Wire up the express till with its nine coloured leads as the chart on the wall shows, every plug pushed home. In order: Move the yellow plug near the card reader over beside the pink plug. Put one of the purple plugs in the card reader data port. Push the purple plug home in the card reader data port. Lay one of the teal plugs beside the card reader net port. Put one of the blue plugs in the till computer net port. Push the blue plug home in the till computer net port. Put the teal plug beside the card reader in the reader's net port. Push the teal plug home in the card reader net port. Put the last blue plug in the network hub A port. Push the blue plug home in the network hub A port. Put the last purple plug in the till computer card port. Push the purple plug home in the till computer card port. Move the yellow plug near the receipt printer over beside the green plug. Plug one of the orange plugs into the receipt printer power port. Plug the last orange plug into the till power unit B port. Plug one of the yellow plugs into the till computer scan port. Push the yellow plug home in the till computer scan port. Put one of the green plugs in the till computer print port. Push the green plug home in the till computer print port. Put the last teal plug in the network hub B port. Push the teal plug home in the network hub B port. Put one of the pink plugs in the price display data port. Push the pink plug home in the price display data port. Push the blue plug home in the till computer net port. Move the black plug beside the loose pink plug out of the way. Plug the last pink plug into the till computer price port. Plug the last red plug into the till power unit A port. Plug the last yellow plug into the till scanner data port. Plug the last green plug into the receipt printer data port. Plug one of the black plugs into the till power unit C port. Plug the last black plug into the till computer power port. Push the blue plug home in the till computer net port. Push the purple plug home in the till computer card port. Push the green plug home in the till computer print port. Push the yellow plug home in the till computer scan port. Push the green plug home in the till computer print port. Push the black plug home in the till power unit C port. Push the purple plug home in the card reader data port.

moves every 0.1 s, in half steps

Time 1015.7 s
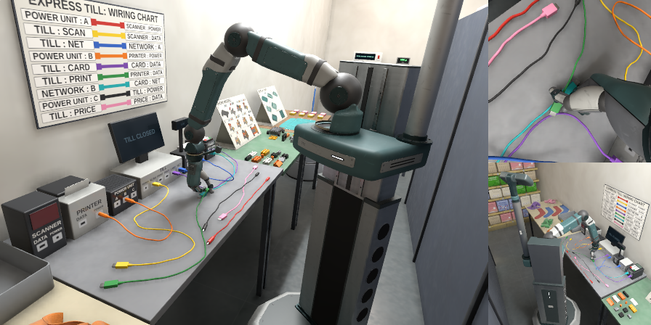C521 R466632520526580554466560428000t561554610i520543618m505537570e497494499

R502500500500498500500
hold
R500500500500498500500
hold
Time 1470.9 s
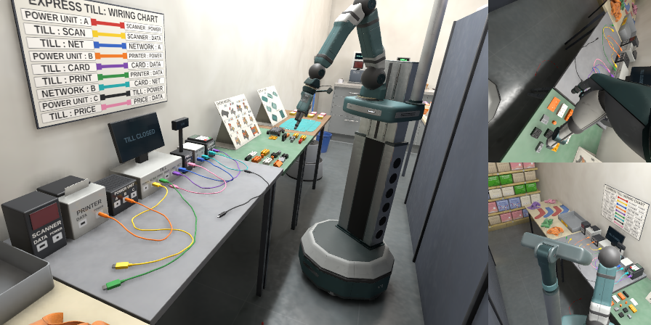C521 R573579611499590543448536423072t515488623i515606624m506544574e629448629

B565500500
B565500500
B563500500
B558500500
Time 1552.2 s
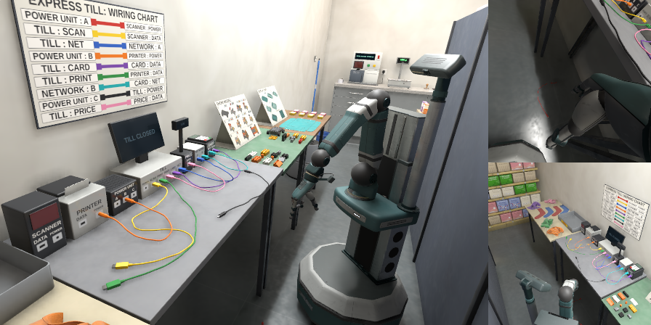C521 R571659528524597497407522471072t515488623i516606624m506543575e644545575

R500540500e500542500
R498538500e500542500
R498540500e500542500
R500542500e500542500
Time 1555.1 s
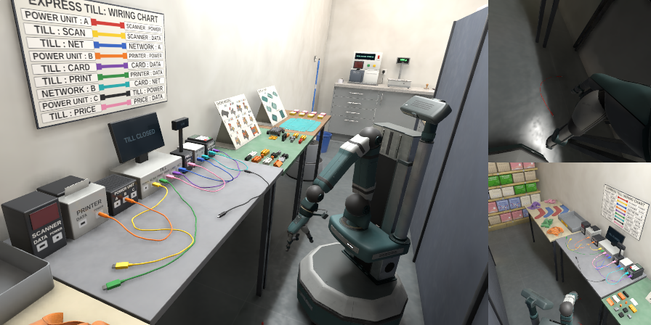C521 R571700528524597497407522471072t515488623i516606624m506543575e644586575

R500540500e502542501
R500540500e502542501
R500542500e500542500
R500540500e500542500
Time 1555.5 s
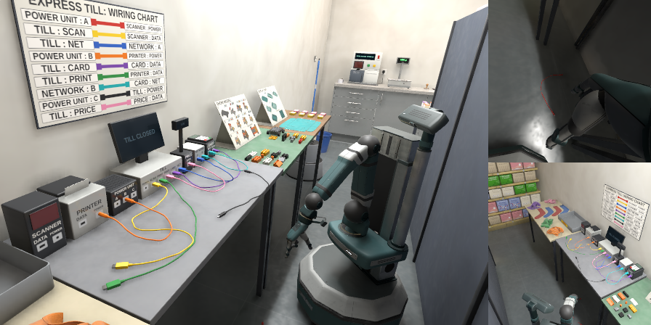C521 R571707528524597497407522471072t515488623i516606624m506543575e644595575

R500542500e500542500
R500542500e500542500
R500542500e500542500
R500540500e500542500
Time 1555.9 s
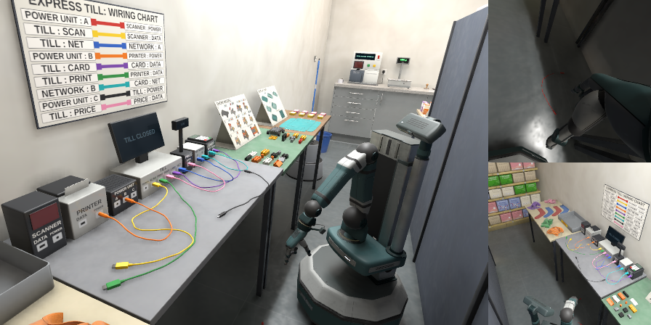C521 R571718528524597497407522471072t515488623i516606624m506543575e644604575

R500540500e500542500
R500540500e500542500
R500540500e500542500
R500542500e500542500
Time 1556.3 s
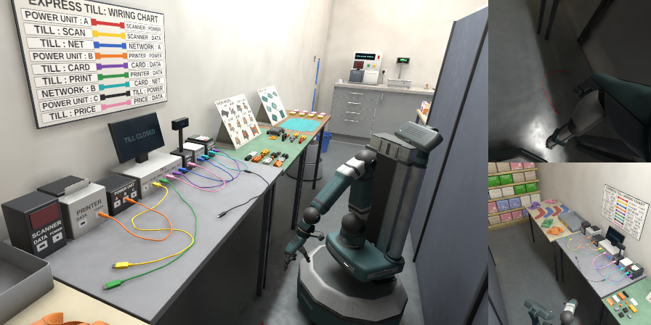C521 R571725528524597497407522471072t515488623i516606624m506543575e644613575

R500542500e500542500
R500538500e502542501
R500528500e509542504
R500518500e507528504
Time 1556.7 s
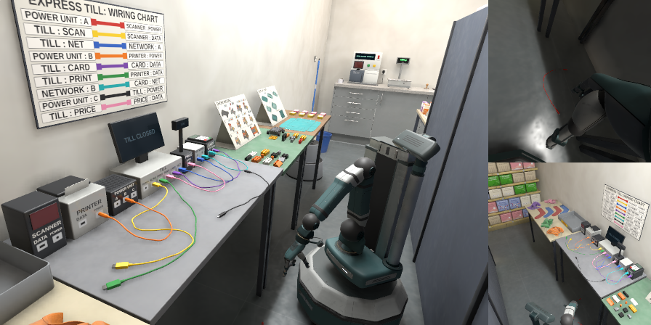C521 R571734528524597496407522471072t515488623i516606624m506543575e645622575

hold
hold
hold
hold
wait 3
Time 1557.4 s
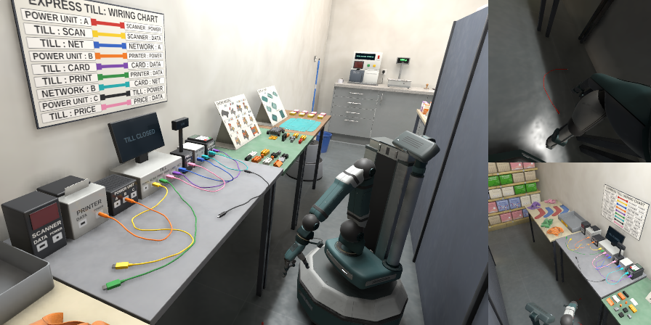C521 R571734528524597496407522471072t515488623i516606624m506543575e646624575

hold
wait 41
R488518503499502502500t500515502i500491502
R475538506499506502500t500517500i500489502
R463558507499508502500t500516497i500487501
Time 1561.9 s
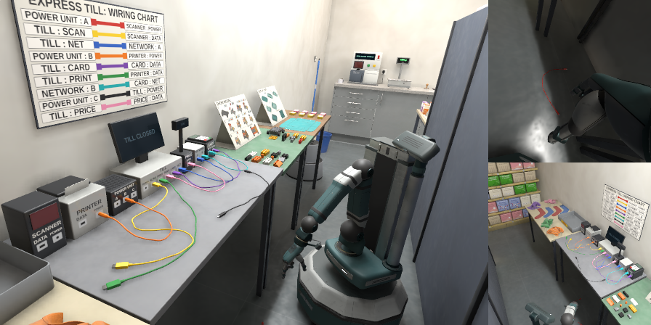C521 R569737528523597496406521472063t516494624i516601625m506543575e641624573

R454568507497510505500t499511491i499489495
R451576510496510507500t500512484i499490490
R450576513496510507500i500488482
R449576511496510507500t501511490i501490486
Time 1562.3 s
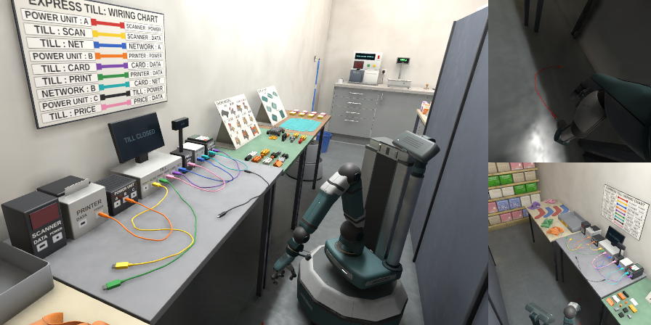C521 R558754530519598492404517479034t516514610i515582616m506543575e624627566

R451574510496510507500t501511496i501490492
R455576511496510507500i501490498
R457578511494512508500t501508500i501491500
R465580509494512508500t500504498i501494497m500500498
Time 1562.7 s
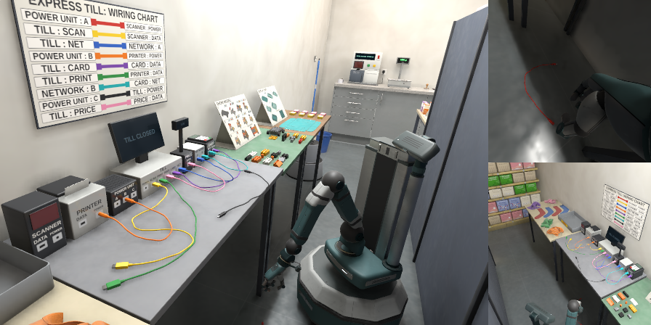C521 R549768531515598488402513485018t517524607i517571608m506543575e605636560

R471580509494512508500t500498500i501496500m500501500
R477580508491512506500t500502499i500497499
R483580506491512506500t501509497i503486495m500500498
R489580505490512509500t500501500i500499500m500500501
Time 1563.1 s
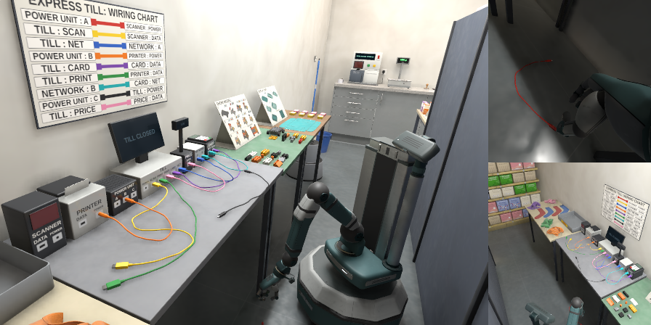C521 R544785532509598481401508494014t517527606i518566607m506544574e589650555

R489580505490512509500t501505499i501494499m500500499
R491582504489514507500t500497502i498506504m500500501
R491580504489512507500i499504502
R493572504491510506500m500500501
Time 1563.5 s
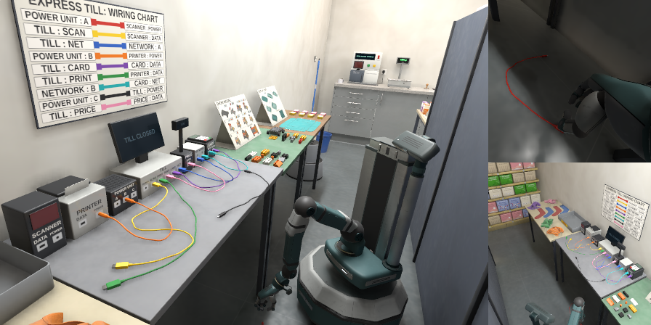C521 R541805533501596472400503503009t517530606i518563607m506544574e577667552

R497564503495506503500
R499556502
R499548502
R500542502
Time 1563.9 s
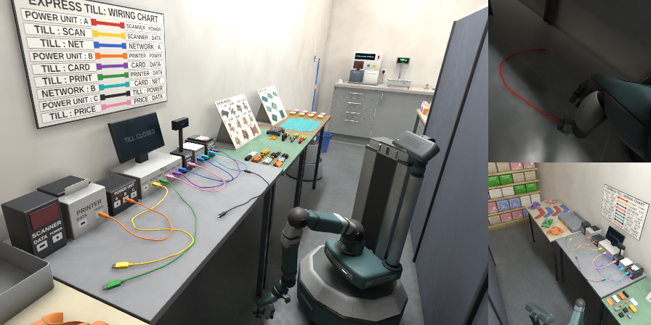C521 R540816533499595470400501506011t517529606i518565608m506544574e571680551

R500536500
R500522500
hold
hold
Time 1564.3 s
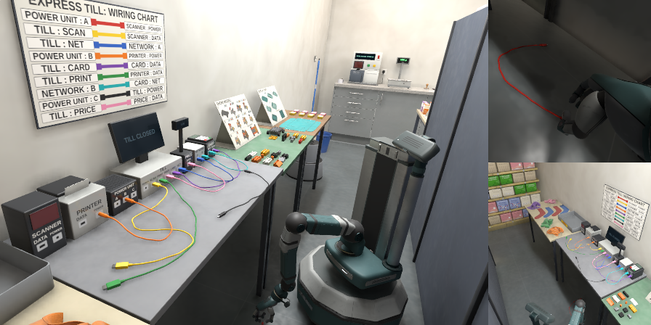C521 R540822533499595470400501506011t517529606i518565608m506544574e569685550

hold
R500504515500502502500
R501510529502502501500
R502514534504502501500
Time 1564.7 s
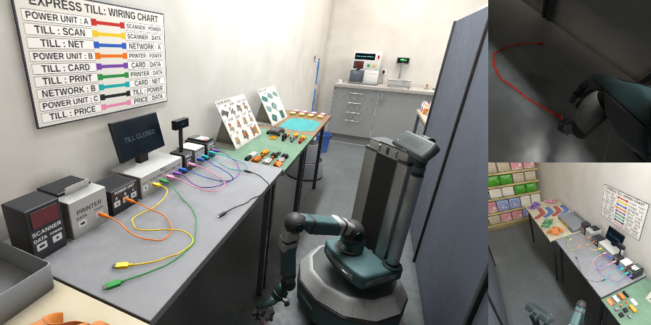C521 R540824537498596472400500507011t517529606i518565608m506544574e568686552

R503514536504502501500
R502512534504502501500
R501512531504502501500
R502508518
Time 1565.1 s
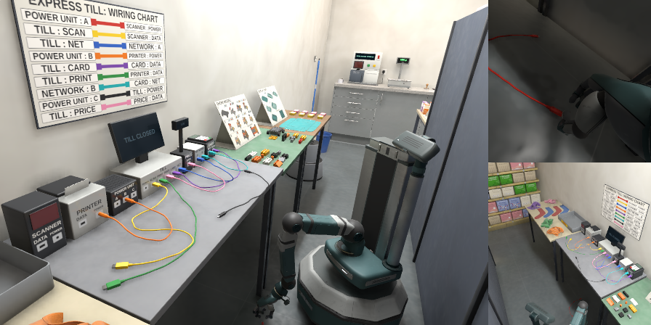C521 R541827543497597475400499509011t517529606i518565608m506544574e566689556

R500502508
hold
hold
R499510488500496500500
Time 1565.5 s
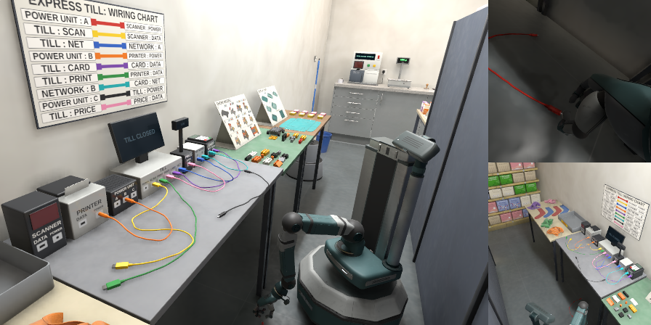C521 R541827544497597475400499509011t517529606i518565608m506544574e566689557

R499520478500494500500
R498526476500494498500
R499526478500494498500
R498522484500496500500
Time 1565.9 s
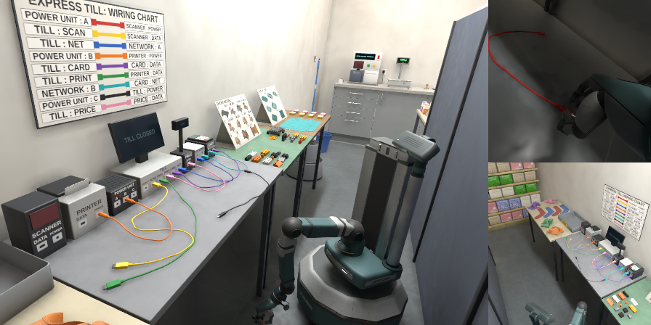C521 R541832539499597475400500505011t517529606i518565608m506544574e566693553

R500520494
R500518498
R502516500
R500508500
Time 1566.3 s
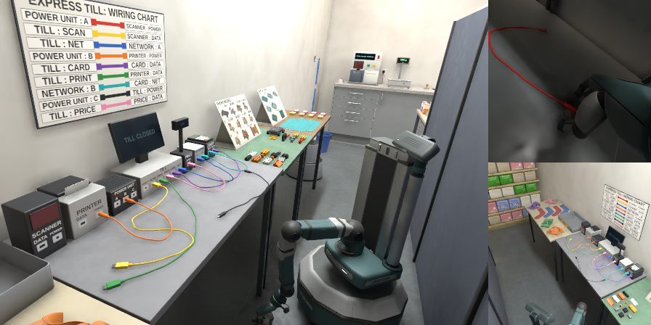C521 R541836538499597475400500504011t517529606i518565608m506544574e566698552

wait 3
R500502500
hold
hold
R500502500t500505500i500495500
hold
hold
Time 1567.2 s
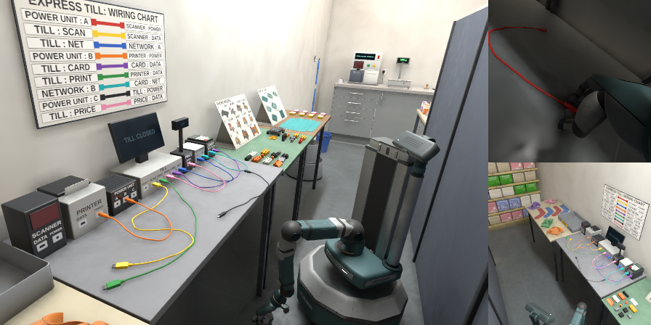C521 R541836538499597475400500504006t518532606i518561608m506544574e566698553

Ri501495500
Ri501495500
Rt500498500i501495500
Rt500497500
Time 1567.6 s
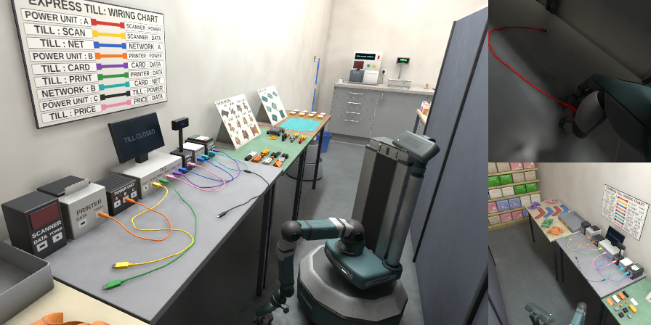C521 R540836538499597475400500504003t518532606i519557608m506544574e566698553

Rt500501499i500499499m500500499
Rt500504499i500497498m500500497
Rt501506498i501496497
Rm500500497
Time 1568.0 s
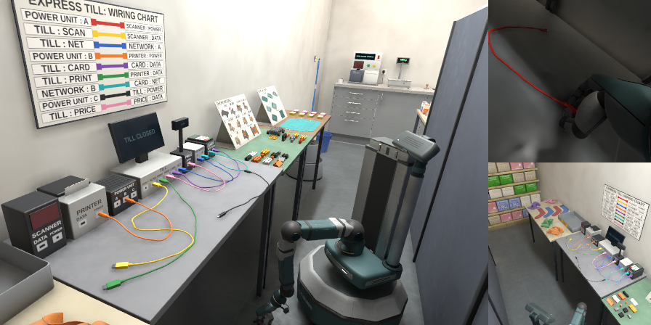C521 R541836538499597475400500504001t518534605i519556607m506544572e566698553

Rt501505499i501495498m500500497
Rt500503500i500496499m500500497
Rt500501500i500498500m500500497
Ri500497499m500500497
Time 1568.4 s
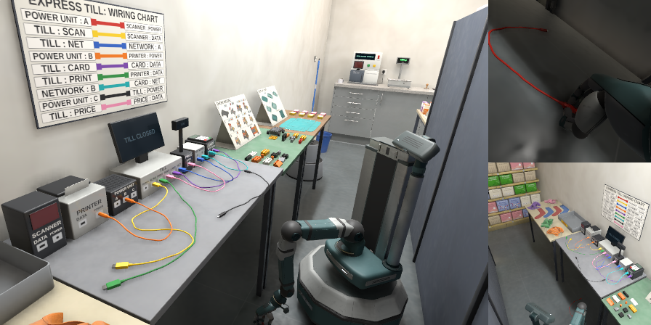C521 R541836538499597475400500504001t518534606i519556608m506544568e566698553

R500502500t500502499m500500497
Rt500503499i501496498m500500497
Rt500503498i501495497m500500497
Rt500504498
Rm500501498
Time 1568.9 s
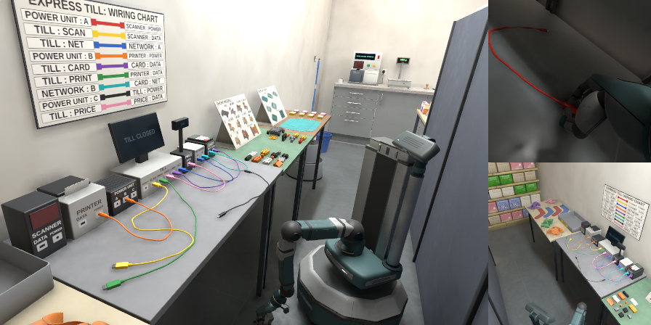C521 R541836538499597475400500504001t518534606i519556608m507544565e566698553

R500502500504494501500
R498500499513484501500
R495500497518478500500
R495500497519474501500t500503499i501496498
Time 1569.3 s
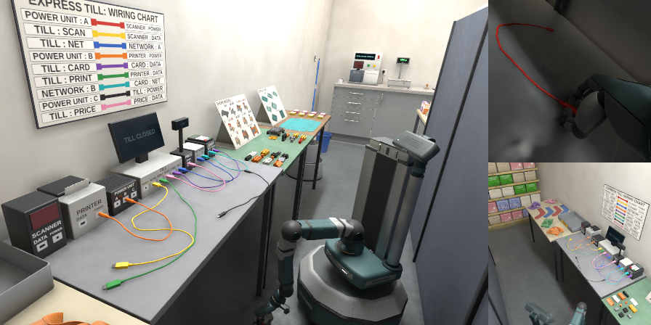C521 R540836538501598482400500494001t518535606i519556607m506545563e566697552

R497500497519474503500
R498500499519474503500t499501500i500498500m500500501
R496500499517474504500i500498499m500500502
R495500497517474504500
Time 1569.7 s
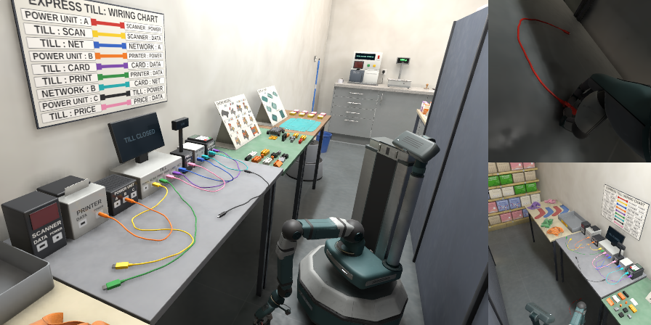C521 R540836539500600497403499475002t518534606i519556608m506545564e566695551

R497500497518474506500t500502499i501497499m500499502
R498500499518474506500t500501499
R498502499516474508500
R497502497516474508500m500500501
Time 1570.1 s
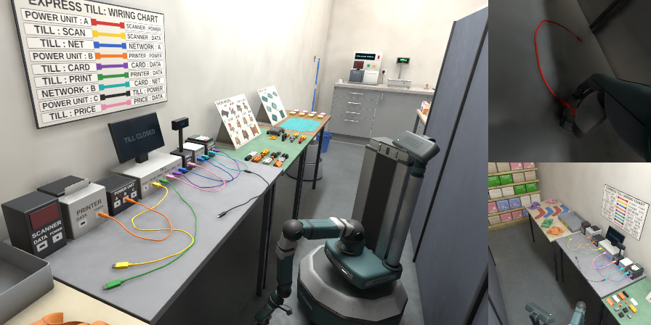C521 R539836539495599509410499456001t517534606i519556608m507544566e567695550

R497502497516474508500i500498499
R498502499517474510500t500502499i500497499
R498502499516474513500m500500499
R498502499516476513500t500503498i500496498m500501498
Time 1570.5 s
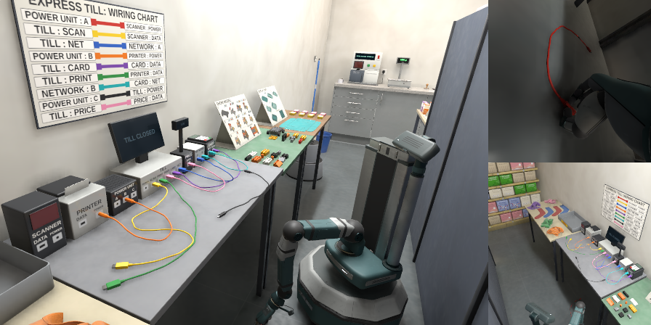C521 R538836538486597519419499442001t517534606i519556608m507544566e567696549

R498502499516478513500t501504498
R498502499516478513500i501495498m500501498
R498502499514478515500m500500498
R498502499514478515500
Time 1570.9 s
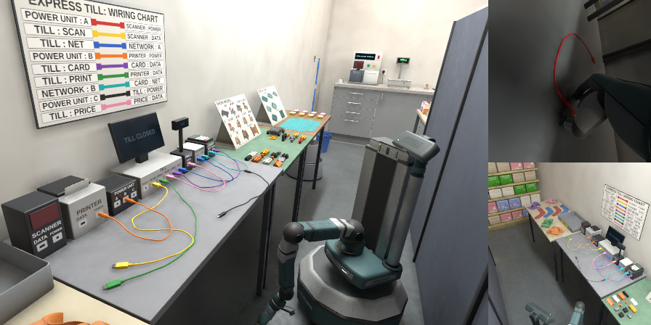C521 R537835538473593526430500428001t518534606i519556607m507545564e567697547

R498502500515480517500
R498504500513480517500
R498504499513482517500
R498504499513482517500
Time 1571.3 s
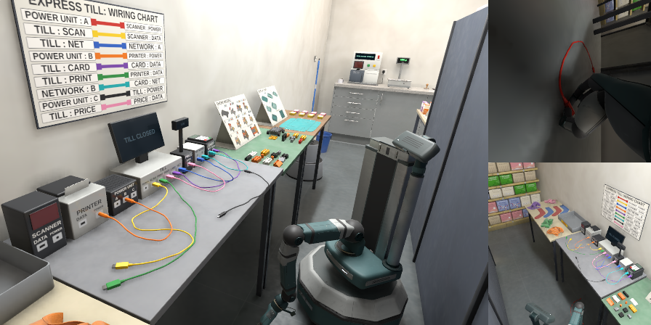C521 R536835538458586529442500419001t518534606i519556607m507545563e567700546

R496504499513484517500
R496504499511484520500
R496504499508488516500
R496504501
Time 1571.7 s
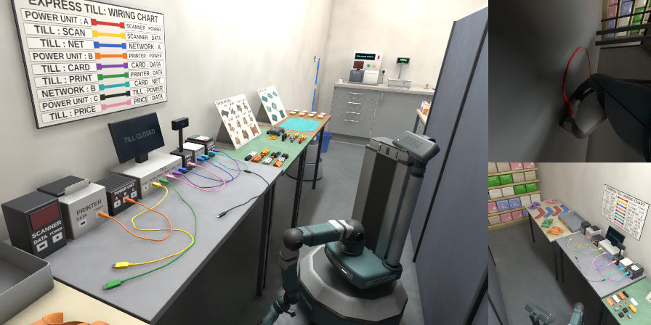C521 R535835538443576531453500412001t518534606i519556608m507545563e567704545

hold
Rt500505498
hold
Rt500512494i502489494m500500502
Rt502521487i504480486
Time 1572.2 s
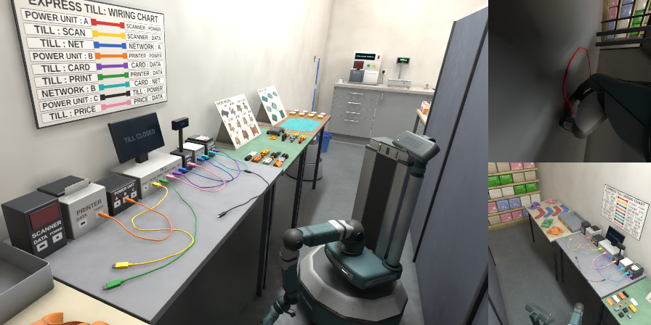C521 R535835538442575531454500411001t518534606i519556608m507545563e567704545

R496496501t503528480i506475479m500500501
R499484502
R499472502t504526482i506475480m500500499
R500468500t505522487i505478484m500501497
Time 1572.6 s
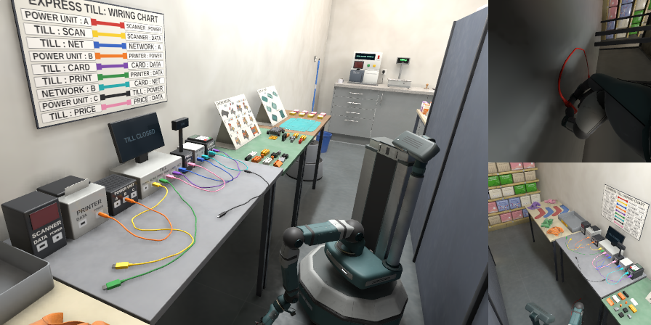C521 R534831538442575531453500412000t515537604i519556607m507545564e568701545

R500468500t505518490i504480487
R500470500t504514493i503483490
R498478500t504512494i503486491
R500488500
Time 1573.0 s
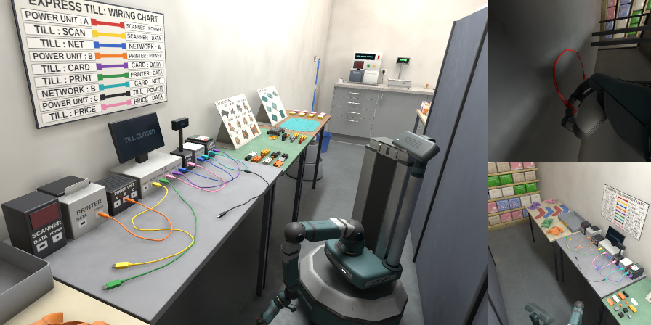C521 R534825538442575531453500412000t515536605i519556608m507546561e568695546

hold
hold
hold
R504480493498500499500m500499501
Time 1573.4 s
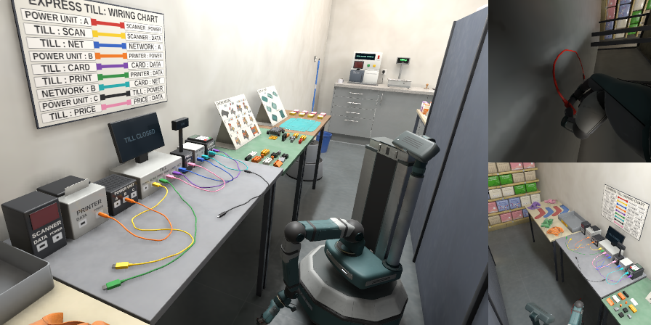C521 R534825538442575531453500412000t516536605i519556608m507546561e568695546

R510460483495500497500
R512442474490502494500
R515434469490502494500
R516428467490500494500t504514492i503484489
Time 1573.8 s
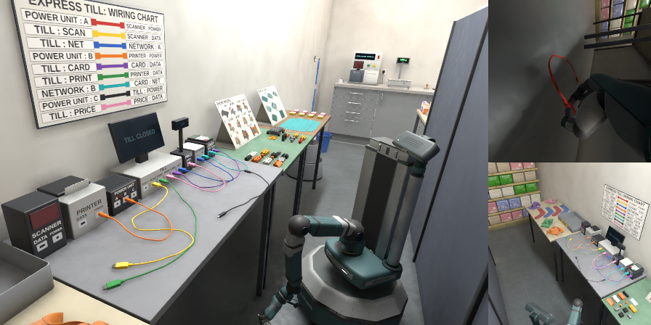C521 R537814533444579527453496412000t516536605i519556608m507545562e572683544

R516428467490502494500t504513494i503486491
R516428467488502493500
R516430467490502492500
R516428467490502492500
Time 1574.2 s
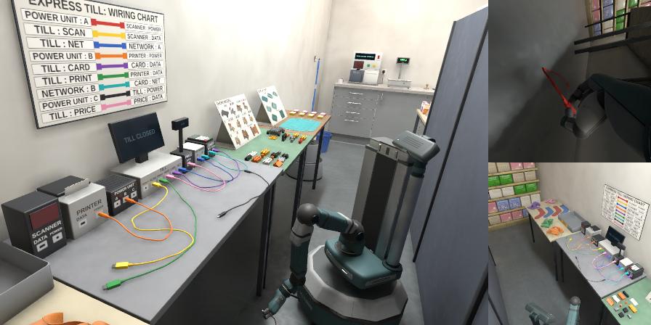C521 R541798525449583521451492413000t516536605i519556608m507545562e581666542

R519428468490502494500
R519428468490502494500
R517428469490502492500
R519428470490502492500
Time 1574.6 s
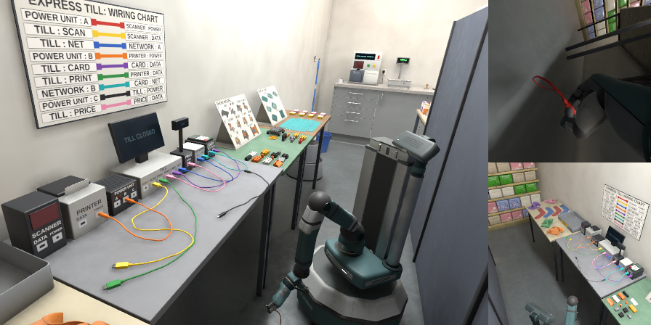C521 R545783519453587515450488414000t516536605i519556608m507545562e592651544

R520428472490502492500
R519426470492502494500
R520426472492500494500
R522428472492502492500
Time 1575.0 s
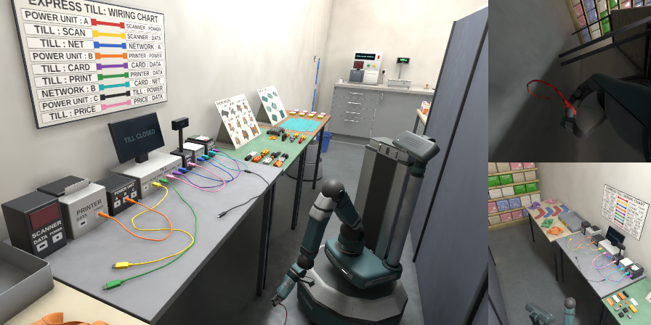C521 R548769513457590510448485416000t516536605i519556608m507545562e606639549

R522428472490502492500
R520428472490502492500
R519426470492502492500
R520426472492502492500
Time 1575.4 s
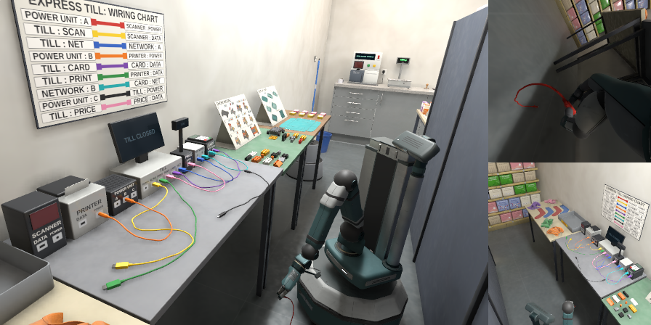C521 R553751507463593504446482418000t516536605i519556608m507545562e621630556

R522428472492502492500
R522428472492502492500
R520430472492502492500
R517440477494502493500
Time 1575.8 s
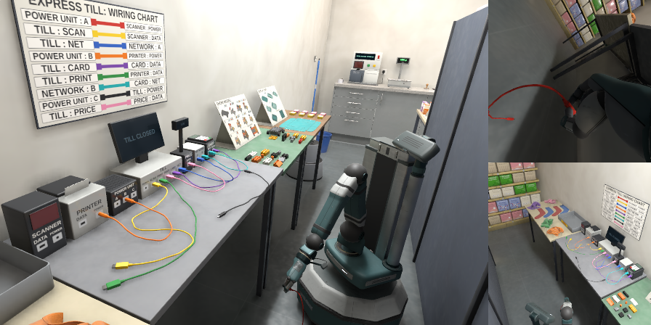C521 R558738501468595499444480420000t516536605i519556608m507545562e633625565

R514454482494502493500
R507476488
R503492495
hold
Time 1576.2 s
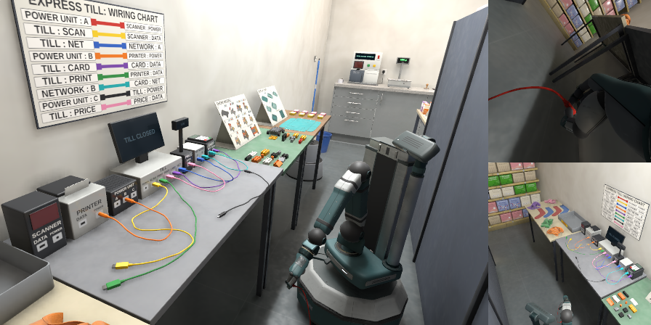C521 R560730498471596496442480421000t516536605i519556608m507545562e637625568

hold
hold
hold
Rt504513494i503485490
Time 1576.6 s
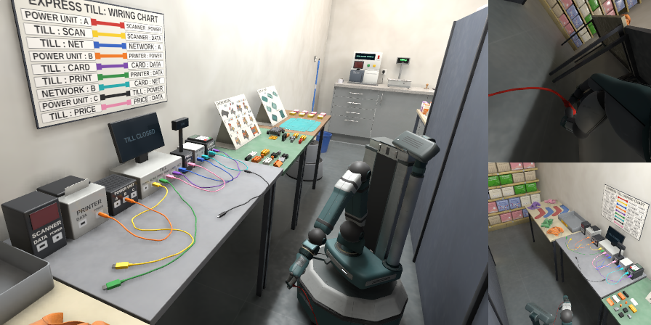C521 R560730498471596496442480421000t516536605i519556608m507545562e637625568

hold
R500496500
R500490500e500490500
R500482500e498480499
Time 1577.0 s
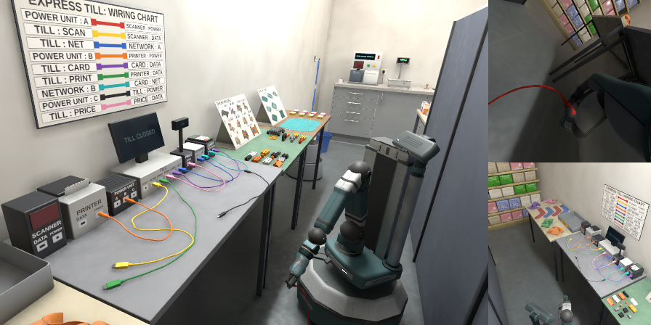C521 R560729498471596496442480421000t518535606i519555608m507545562e638624568

R500476500e497474497
R500472500e498470499
R500466500e500464498
R500458500e500460500
